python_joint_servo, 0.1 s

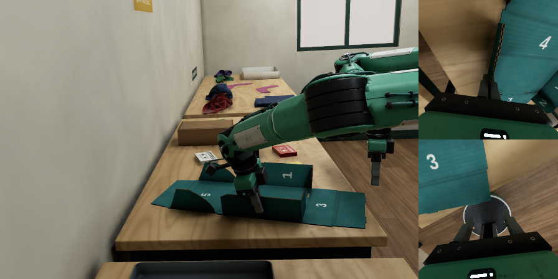R joints 82 31 -106 135 71 -81 108, 337 -86 863, 0 0 -100, -3 -100 0, 70. L joints 89 29 -111 77 113 -69 39, 634 144 840, -21 -22 -95, -1 -97 22, 2. Torso joints 630. Base. Camera 403 1151 1316, 33 -91 -26, -94 -32 -5
right.servo_j([1.440, 0.546, -1.850, 2.355, 1.243, -1.408, 1.883])
right.gripper.move(0.070)
left.servo_j([1.545, 0.514, -1.934, 1.350, 1.964, -1.197, 0.677])
left.gripper.move(0.002)
torso.move(0.630)
base.move(0.000, 0.000, 0.000)

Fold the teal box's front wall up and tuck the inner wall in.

right.servo_j([1.405, 0.554, -1.880, 2.326, 1.192, -1.386, 1.849])
left.servo_j([1.534, 0.505, -1.942, 1.340, 1.959, -1.195, 0.677])
left.gripper.move(0.000)
